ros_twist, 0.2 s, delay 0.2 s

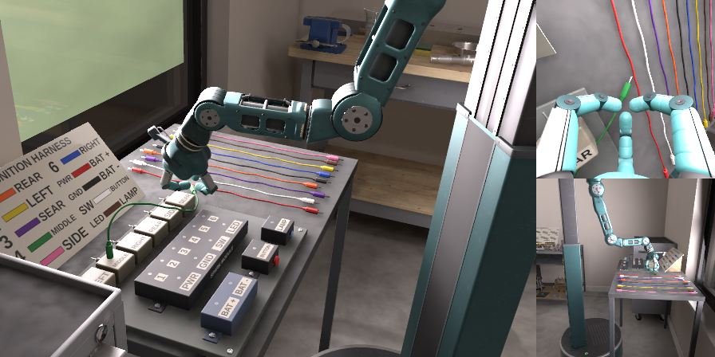R 469 -168 830, -12 -50 -86, -94 -23 26, 14, tips 0 -16 136, 13 8 136, -13 7 137. Base. Camera 434 888 1397, -11 -88 -46, -99 9 6

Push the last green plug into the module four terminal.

twist: {linear: {x: 0.005, y: -0.023, z: -0.034}, angular: {x: 0.00, y: 0.00, z: 0.00}}
gripper: {position: 0.014}
thumb: {thumb_x: 0.000, thumb_y: 0.000, thumb_z: 0.000}
index: {index_x: 0.000, index_y: 0.000, index_z: 0.000}
middle: {middle_x: 0.000, middle_y: 0.000, middle_z: 0.000}
cmd_vel: {linear: {x: 0.000, y: 0.000}, angular: {z: 0.00}}
